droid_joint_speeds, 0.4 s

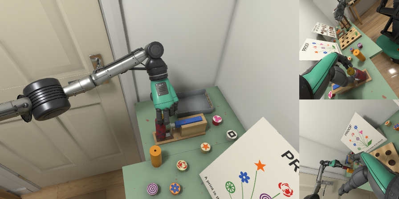R joints 2 22 -8 113 92 -50 42, 440 -46 241, -13 99 10, 95 15 -26, 96, tips 15 -12 123, 21 106 124, 4 106 125, -13 107 122, -28 104 102. L joints 56 34 -15 48 70 -104 -92, 545 367 150, 0 1 -100, -5 100 1, 26, tips 15 -27 125, 24 -67 126, 6 -68 125, -10 -40 66, -21 -39 60. Torso joints 319. Base. Camera 473 -11 691, 7 65 -76, 98 -19 -7

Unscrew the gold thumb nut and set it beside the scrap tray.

[0.00, 0.00, 0.00, 0.00, 0.00, 0.00, 0.00, 0.00, 0.000, 0.000, 0.000, 0.000, 0.000, 0.000, 0.000, 0.000, 0.000, 0.000, 0.000, 0.000, 0.000, 0.000, 0.000, 0.00, 0.00, 0.00, -0.01, 0.00, 0.00, 0.00, 0.92, 0.003, -0.021, -0.004, -0.002, 0.016, -0.003, 0.000, 0.012, -0.002, 0.000, 0.000, 0.000, 0.000, 0.000, 0.000, 0.000, 0.000, 0.000, 0.000]
